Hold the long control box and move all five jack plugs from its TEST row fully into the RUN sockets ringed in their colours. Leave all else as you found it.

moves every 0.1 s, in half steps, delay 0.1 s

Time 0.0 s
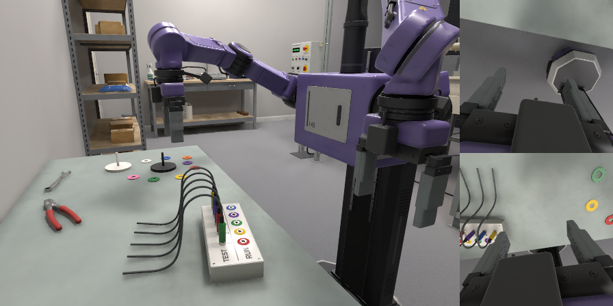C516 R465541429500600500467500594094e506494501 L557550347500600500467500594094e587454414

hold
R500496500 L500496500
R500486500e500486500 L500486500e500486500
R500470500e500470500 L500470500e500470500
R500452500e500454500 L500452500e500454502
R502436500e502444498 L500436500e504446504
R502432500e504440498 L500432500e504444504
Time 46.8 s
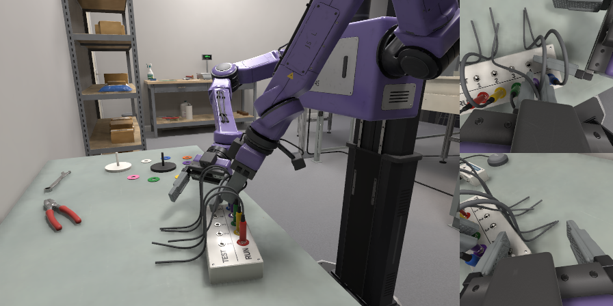C516 R477573399461544419409494540094e496509517 L498568393457589512528500596012e562447378

hold
L494520494
L496510494
hold
L494508496
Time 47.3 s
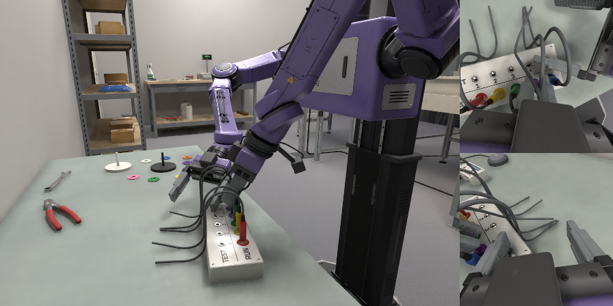C516 R477573400461544419409494540094e496509518 L498568393457589513529500596012e563447377

hold
hold
hold
hold
hold
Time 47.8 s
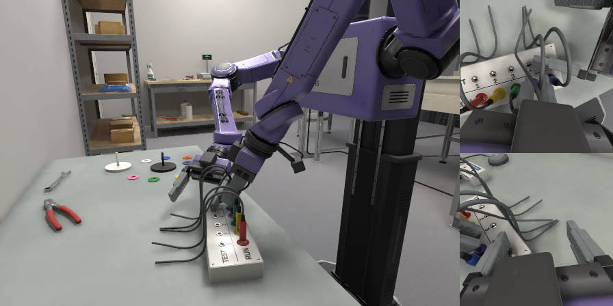C516 R477573400462544419409494540094e496509518 L498568393457589513529500596012e562447378

hold
hold
hold
hold
hold
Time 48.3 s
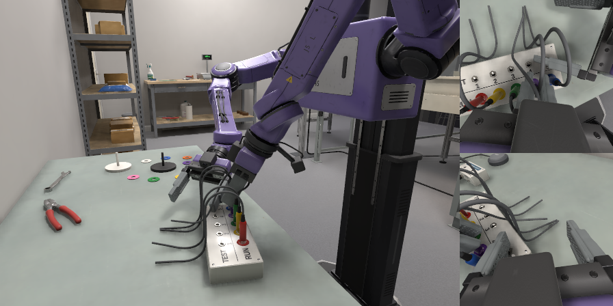C516 R477573400462544419409494540094e496509518 L498568393457589513529500596012e562447378

hold
hold
hold
hold
hold
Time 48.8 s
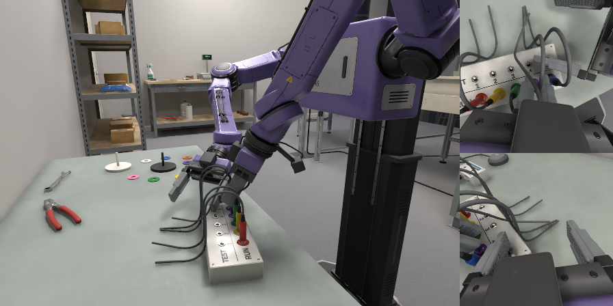C516 R477573400462544419409494540094e496509518 L498568393457589513529500596012e562447378

hold
hold
hold
hold
hold
hold
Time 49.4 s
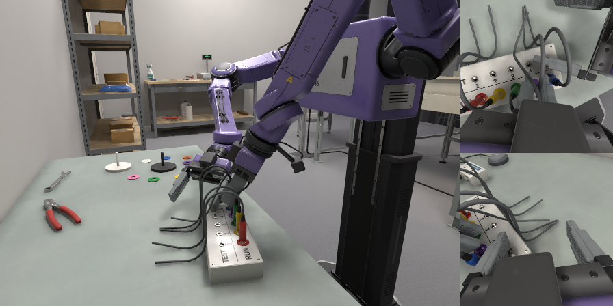C516 R477573400462544419409494540094e496509518 L498568393457589513529500596012e562447378

hold
L496508496500500498510
hold
hold
L500494492500500498500
